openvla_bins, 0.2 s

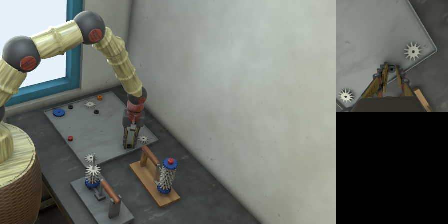R -173 143 1835, -17 77 62, 98 9 16, 22. Base. Camera 1295, 17 -77 -62

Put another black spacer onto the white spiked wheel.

130 114 113 128 128 128 1 128 128 128
